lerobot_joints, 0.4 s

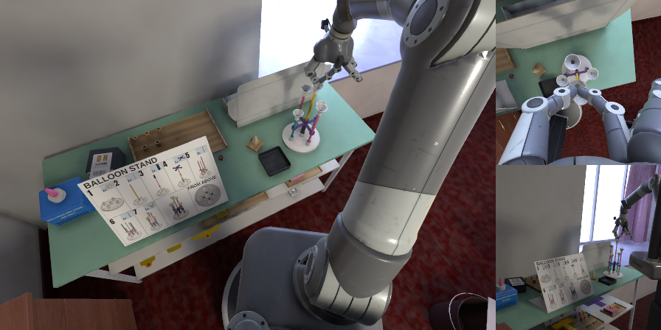R joints 13 32 16 88 -25 61 63, 701 -1 355, 16 3 -99, 28 -96 1, 0, tips 0 -14 176, 30 125 157, 0 7 178, -30 125 157. Torso joints 866. Camera 5 165 938, 48 6 -87, 12 -99 0
{"j1.pos": 12.5, "j2.pos": 31.8, "j3.pos": 16.0, "j4.pos": 87.9, "j5.pos": -24.6, "j6.pos": 61.1, "j7.pos": 62.5, "grip.pos": 0, "thumb_x.pos": 0.0, "thumb_y.pos": -14.3, "thumb_z.pos": 175.7, "index_x.pos": 30.3, "index_y.pos": 124.8, "index_z.pos": 156.8, "middle_x.pos": 0.0, "middle_y.pos": 7.4, "middle_z.pos": 178.3, "ring_x.pos": -30.3, "ring_y.pos": 124.9, "ring_z.pos": 156.9, "t1.pos": 866.5}

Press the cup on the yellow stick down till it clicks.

{"j1.pos": 12.4, "j2.pos": 32.3, "j3.pos": 15.9, "j4.pos": 88.2, "j5.pos": -24.4, "j6.pos": 60.1, "j7.pos": 62.9, "grip.pos": 0, "thumb_x.pos": 0.0, "thumb_y.pos": -9.8, "thumb_z.pos": 175.7, "index_x.pos": 30.3, "index_y.pos": 122.3, "index_z.pos": 158.9, "middle_x.pos": 0.0, "middle_y.pos": 2.3, "middle_z.pos": 176.6, "ring_x.pos": -30.3, "ring_y.pos": 123.4, "ring_z.pos": 158.5, "t1.pos": 866.4}
